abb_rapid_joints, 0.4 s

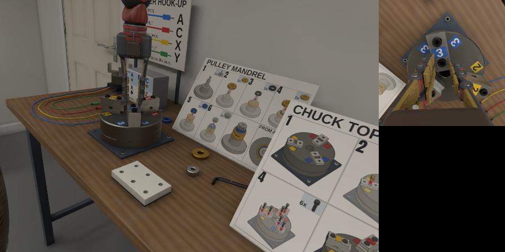R joints 31 7 32 96 0 45 122, 481 -266 162, 0 0 -100, -45 89 0, 26. Torso joints 253. Camera -149 -656 408, 87 28 -41, 35 -93 11
MoveAbsJ [30.6,6.6,32.1,96.4,-0.2,44.8,122.4], vmax, fine, tool0;
g_MoveTo 26.0;
Set_torso [252.7];

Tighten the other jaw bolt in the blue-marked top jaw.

MoveAbsJ [31.4,6.1,31.7,96.6,-0.2,45.8,69.2], vmax, fine, tool0;
